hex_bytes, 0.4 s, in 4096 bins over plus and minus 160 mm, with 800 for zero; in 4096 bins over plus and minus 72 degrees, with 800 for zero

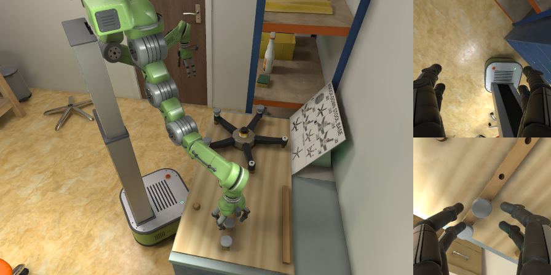R 68 897 494, 0 100 1, 91 0 41, 58, tips 19 -37 147, 18 37 147, -18 37 146, -18 -37 147. L -144 849 1492, 0 100 0, 48 0 -88, 126, tips 18 74 147, 18 -74 147, -18 -74 147, -18 74 147. Base. Camera 991, -1 70 72, 100 2 0

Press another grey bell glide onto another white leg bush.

7FC80080980980280E89F8008008008008008008008008008008008008047FC803800800800000800800800800800800800800800800800800800800800
